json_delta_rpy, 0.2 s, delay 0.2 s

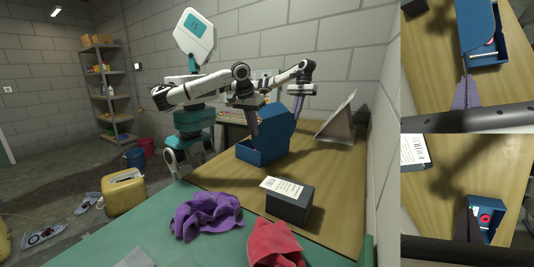R 567 -115 186, 7 30 -95, -99 12 -4, 2. L 602 199 186, 1 -31 -95, -99 12 -4, 2. Base. Camera 959 -747 437, -72 61 -32, 66 75 -6

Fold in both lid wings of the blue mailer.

{"right": {"position": {"x": -2.7, "y": 1.1, "z": -0.6}, "rotation": {"roll": 0.1, "pitch": -0.4, "yaw": -2.4}, "grip": 0.00}, "left": {"position": {"x": -2.4, "y": -0.5, "z": -1.3}, "rotation": {"roll": -0.1, "pitch": 0.0, "yaw": 2.2}, "grip": 0.00}}
